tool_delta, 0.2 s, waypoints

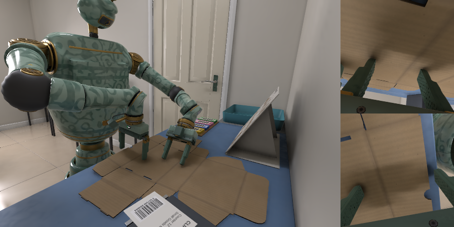R -141 303 602, -8 100 6, -84 -10 53, 110. L 17 310 558, -35 75 -56, 85 0 -53, 66. Base. Camera 328, 0 24 97, 100 -2 0

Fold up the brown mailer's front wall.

R501494501528500500500 L508500509500502500500 B500501500
